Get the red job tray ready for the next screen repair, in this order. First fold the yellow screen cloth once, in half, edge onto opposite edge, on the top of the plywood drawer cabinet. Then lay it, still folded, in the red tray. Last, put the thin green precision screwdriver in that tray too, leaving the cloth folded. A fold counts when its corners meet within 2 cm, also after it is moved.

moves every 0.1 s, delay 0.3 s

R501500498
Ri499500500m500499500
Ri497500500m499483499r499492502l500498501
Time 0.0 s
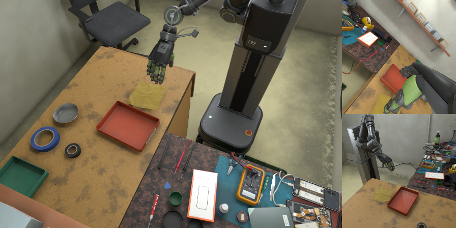C556 R490673419500600500453500411084t516498613i525600610m507602614r489602610l471598591e566594463

R500501499i495500500m499459487r498467499l501481506
Ri494500499m500453466r499447479l502457498
Ri495500499m500470463r500456457l503451476
Rm501488471r501480457l503468463
Rm501497489l501490472
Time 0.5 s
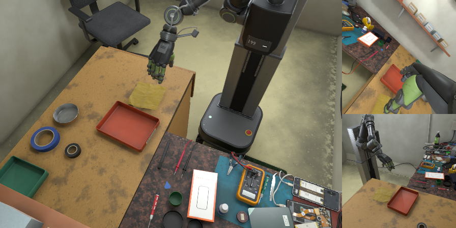C556 R490673419500600500453500411071t516498613i521600610m506571608r487578612l471585596e566594463

Rm500499495r501501491l500501488
Rm500500497r500500497l500500495
R498503499500497501500t500506500i499495502l500500497
R495506501500492501500t500512500i499490503m500500499
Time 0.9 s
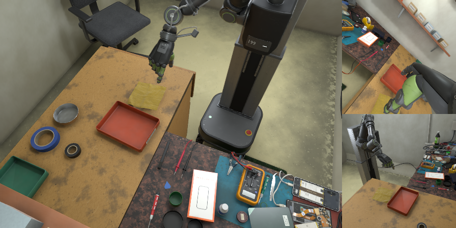C556 R490673419500600500453500412061t516498613i517600609m506550573r488546566l474544561e566594463

R491510504500487502500t500511500
R488513506500484503500t500511500i500491502
R487514506499482504500t500511500i500491502e468502505
R487514506499482503500t500510500i500491502e469505502
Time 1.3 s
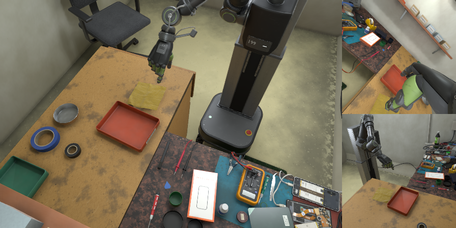C556 R488675420499600500462499407047t516508614i516592611m506550571r488546564l474544558e560594464

R487514506500482503500t500499500i500499500e468507505
R487515506500482503500t501510498i501489500m500500499r500500499l500500499e467507508
R487515506500482504500t500498500i500499500m501500500r500501500l501500500
R487514506499481504500t500502500i500501500m500500501
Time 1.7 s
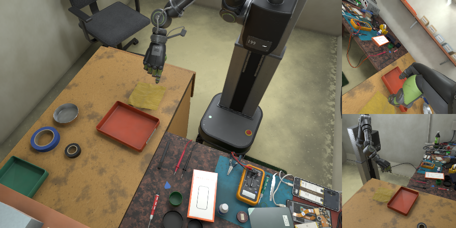C556 R483680423495600498483497401033t516518614i517583613m506550571r488546564l474544558e551595465

R487514506499481503500t499500500i500501500m500500501l500500501
R486514506499482503500t500502500i500501500
R486515507500482503500i500501500r500499500
R487515506500482504500
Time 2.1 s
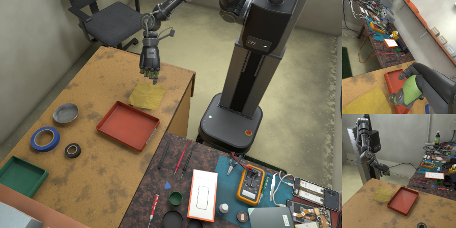C556 R478685426491599495510496401031t516519613i517581613m507550571r488547564l475544558e539598467

R487515506500482504500
R487514506499482503500
R487515507499481503500t501510498i500495500m500500499r500500499l500500499
R486515507500481503500t502527492i502478499m500500497r500500498l500500498e476523507
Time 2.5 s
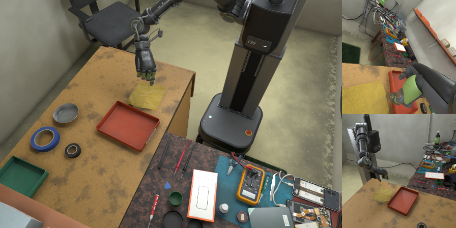C556 R472691428488599492534497406029t516521613i517582613m506550571r488546564l474544558e529604468

R487514506500482504500t500498500i500501500m499500500r500501500l500499500
R487514506500482504500t500495501i500501500m500500501r500500501l500500501
R487514506499482503500t499485503i499508500
R486515506499482503500
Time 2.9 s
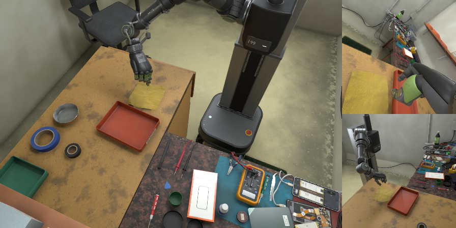C556 R466697432487598488558498418008t517536610i518571613m506550569r488546563l474544557e520612469

R486515507499482503500
R487515507500481504500
R487514506500482504500
R487514506500482504500
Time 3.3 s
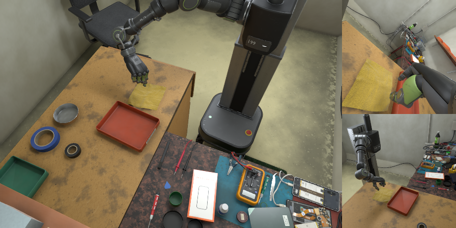C556 R461702434486598483576500435025t516522613i517578613m506550571r488546564l474544558e513622470

R488513506499484503500
R490511505499486502500
R494507503500491502500
hold
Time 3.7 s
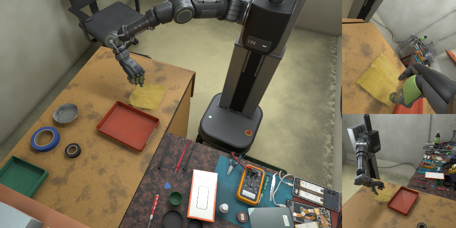C556 R455709438486597478591504459027t516521613i517579613m506550571r488546564l474544558e507640470

hold
hold
hold
hold
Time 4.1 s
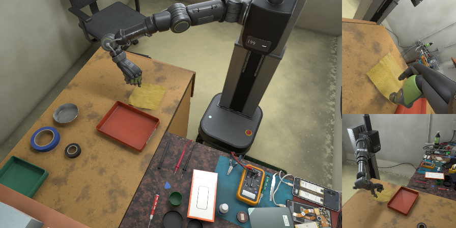C556 R453710439487596477594505467027t516521613i517579613m506550571r488546564l474544558e505649471

R503501498
hold
R503500498
hold
R502500499
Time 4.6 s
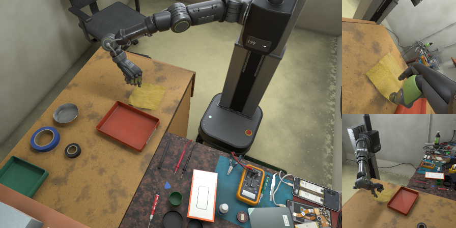C556 R453711438486596477594505467027t516521613i517579613m506550571r488546564l474544558e505648471

hold
R502503499e499505504
R502510499e499512504
R502517500e498519503
R502520500e499523502
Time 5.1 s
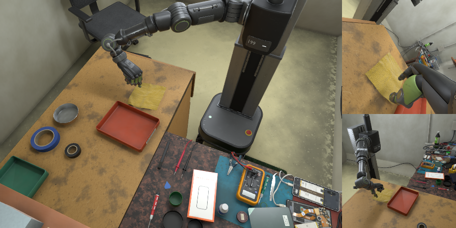C556 R453711438486596477594506467027t516521613i517579613m506550571r488546564l474544558e505647471

R502517499
R502509498e498513502
hold
hold
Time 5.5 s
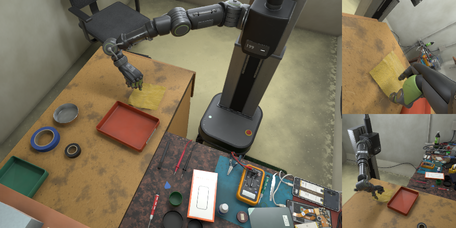C556 R453717438487596477594505467027t516521613i517579613m506550571r488546564l474544558e505653471

hold
hold
R501507501497501500500
R500513502495501500500
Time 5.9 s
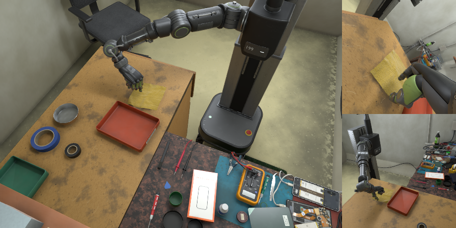C556 R453718438486596477594505467027t516521613i517579613m506550571r488546564l474544558e505655471

R499515502496501500500
R500512500498501501500
R502507499
hold
hold
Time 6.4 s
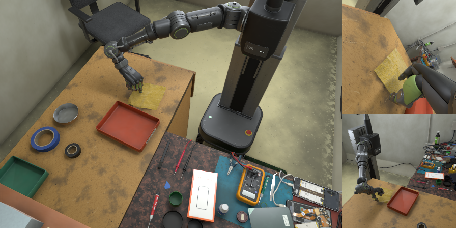C556 R452722439486595473594504465027t516521613i517579613m506550571r488546564l474544558e505658472

hold
R501501499
R502503499
R502504500
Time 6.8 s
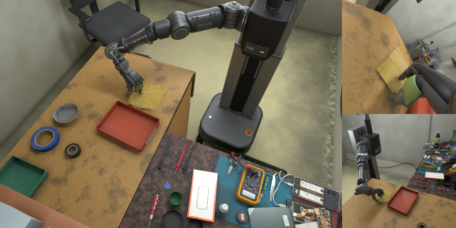C556 R452724439485595472594504465027t516521613i517579613m506550571r488546564l474544558e505658472

R502504499
R502505499
R502505499
R502505500
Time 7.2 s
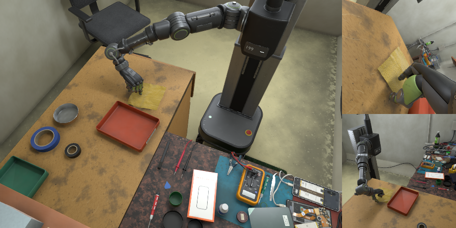C556 R452725439485595472594504465027t516521613i517579613m506550571r488546564l474544558e505659472

R502506500
Ri500501500
Rt501500501
hold
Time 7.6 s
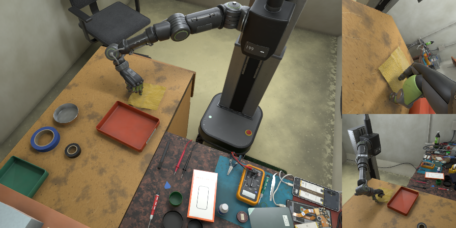C556 R452726439485595472594504465027t516521613i517578613m506550571r488546564l474544558e505661473

Ri500502500
hold
Rt501500500
hold
R502505499
R502505499501500500500
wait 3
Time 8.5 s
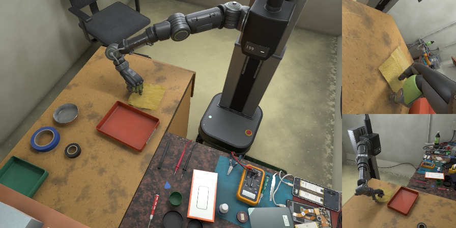C556 R452725439485595472593505465027t516521613i517579613m507550571r488546564l474544558e505661473

Rt501505500i501496500
hold
R501504500t500506500
R501504500t500506500i500498500
Rt500506500
Rt501506500i500501500
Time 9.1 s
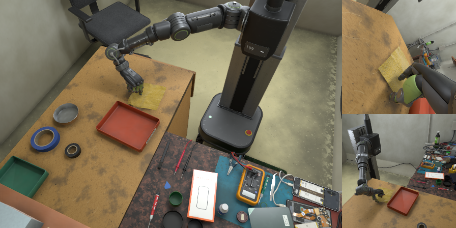C556 R453725439485595472593505465025t516523614i517578613m507550571r488546564l474544558e505660472

Rt501507500i500502500
Rt501508499
Rt502509499
Rt502509499
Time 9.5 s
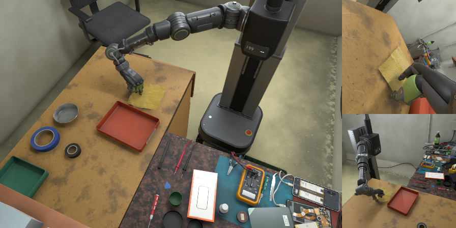C556 R452725439485595472593505465022t515526614i517579613m507550571r488546564l474544558e505659472

hold
Rt502508499
Rt502509499
Rt502509499
Rt502510499
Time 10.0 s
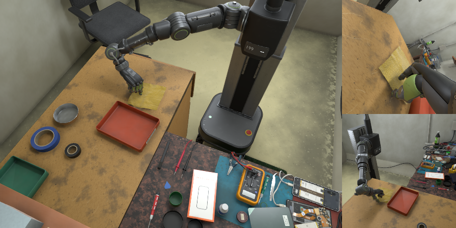C556 R452725439484595473593505465019t514530614i517580613m507550571r488546564l474544558e505659472

Rt502510499
hold
Rt503509499
R503503499t503510498
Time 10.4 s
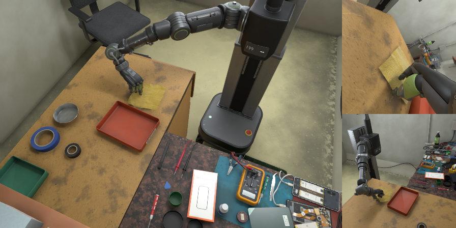C556 R452725439484595473593505465015t514534614i517580613m507550571r488546564l474544558e505659472

Rt503511498
R502504499t502509498
Rt502508497i501494500m500500499r500500499l500500499
Rt502513495i501487499m500499497r500500498l500500498
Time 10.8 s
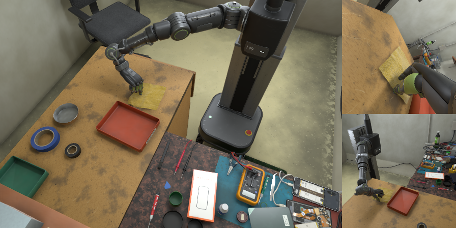C556 R452725439485595472593505465006t515542614i517580613m507550571r488546564l474544558e505659472

R502504499t503515494i502483499l501500498
Rt502511495m500500497r500500498l501500498
Rt501510495i502485498m500500497r500500498l501500498
Ri502484498r500500498
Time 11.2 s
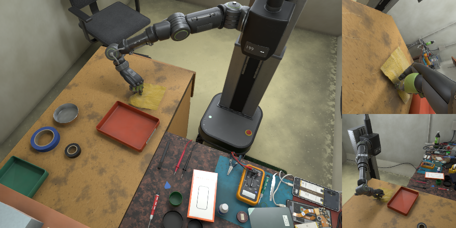C556 R453725439485595472594504465000t517552611i517577613m507550570r488546563l474544557e505660472

Rm500500497r500500498l500500498
Rr500500498l500500498
Rr500500498
Rt502511494m500500498r500500498l500500498
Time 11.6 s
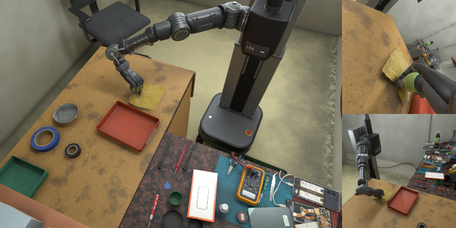C556 R453725438485595472594504465000t517556609i518572613m506550567r488546560l475544555e505660472

Rm500500498r500500498
Rm500500498r500500498
R501500499500500500500m500500498r500501498l500501499
R501499499501500501500m500500498
R501497500501500503500m500500498
R504494498502500505500t500506498i501490499r500501499l500501499
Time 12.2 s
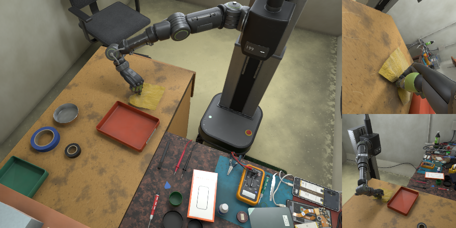C556 R453725438485595472594504465000t517556609i518572613m506551565r488546557l475544552e505660472

R507491498503500506500t500502499i501494499m500499498
R508490497503500507500t500503499
R507491498503500507500i501494499l500500501
R504494499502500505500i501494499
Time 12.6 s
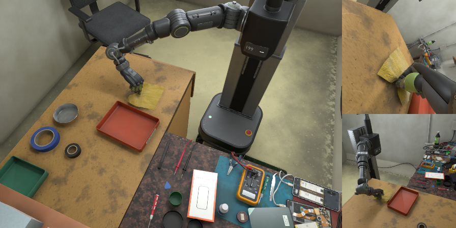C556 R453724438483595473593507465000t517555609i518571613m506552563r488547556l474545551e506653471

hold
hold
R501501499r500500501
hold
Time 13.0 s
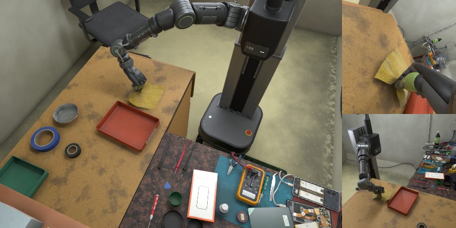C556 R455721438474594476592516465000t517552611i519568613m506551562r488548555l474546551e509641468

hold
hold
R507497496501500504500
R513493494503500509500
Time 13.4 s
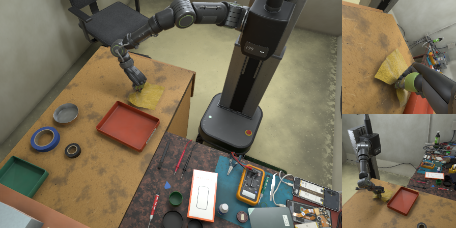C556 R455721438474594476592517465000t517551611i519567613m506551562r488548556l474546552e509640468

R518490492504501512500t501507497i501494499
R520489492505501514500t501509496i501493499r500500499
R520492493505501515500t501511495i501491498e527466493
R519494493506501515500t501512494i501489498l500500499e529470493
R519495493507502516500t501510495i501491498
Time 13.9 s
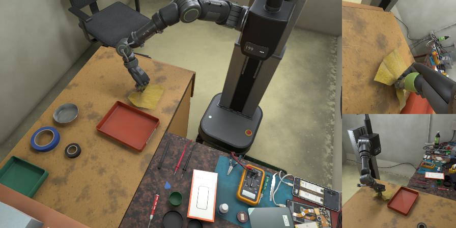C556 R459718437465591479590527465000t517551611i519567613m506551562r488548556l474546552e515631465

R519496493507502516500t501509496i501493499
R517497494506501514500t501511495i501491498
R513498496504500511500t501509496i501493499
R507499498502500506500t501506498i501495499
